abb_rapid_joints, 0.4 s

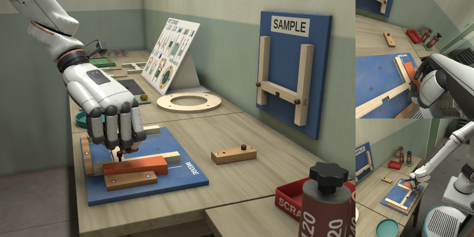R joints -47 13 128 -64 66 113, 439 208 48, 0 0 -100, 63 -78 0, 5, tips 24 47 154, 26 86 157, 9 62 105, -14 57 94, -30 55 85. Torso joints 501. Base. Camera 394 -496 362, 23 91 -33, 97 -26 -2
MoveAbsJ [-46.9,12.8,127.7,-64.2,65.5,112.6], vmax, fine, tool0;
g_MoveTo 5.1;
Set_thumb [24.2,47.3,154.4];
Set_index [25.7,86.0,157.1];
Set_middle [9.1,61.5,104.9];
Set_ring [-14.0,57.0,93.8];
Set_little [-30.2,55.3,84.6];
Set_torso [500.5];
Set_base [0.0,0.0,0.0];

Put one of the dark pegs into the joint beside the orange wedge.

MoveAbsJ [-46.7,13.1,127.4,-64.2,65.6,112.1], vmax, fine, tool0;
g_MoveTo 0.0;
Set_thumb [24.2,52.3,154.4];
Set_index [25.7,80.0,156.1];
Set_middle [9.1,61.6,105.1];
Set_ring [-14.0,57.1,93.8];
Set_little [-30.5,56.0,84.0];
Set_base [0.1,0.0,0.0];
